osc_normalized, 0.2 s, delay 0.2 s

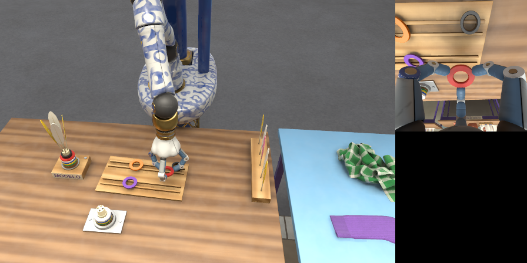R 516 63 80, 19 -2 -98, 55 83 9, 45, tips 0 -31 132, 26 15 132, -26 15 132. Base. Camera 1155 207 885, -72 -5 -69, -7 100 1

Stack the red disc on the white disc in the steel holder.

[0.116, -0.143, 0.055, 0.000, 0.038, -0.024, 0.58, 0.000, 0.000, 0.000, 0.000, 0.000, 0.000, 0.000, 0.000, 0.000, 0.000, 0.000, 0.000]
